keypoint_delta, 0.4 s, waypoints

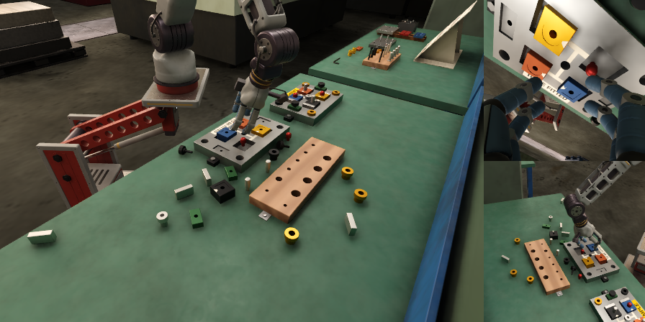R 4 414 737, -31 90 30, -6 29 -95, 54, tips 19 -35 147, 18 35 146, -18 35 146, -18 -35 147. Base. Camera 503, 1 61 79, 100 -2 0

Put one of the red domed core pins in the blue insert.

R505512464502488518465486515t500500500i500500500m500500500r500500500 B500500500
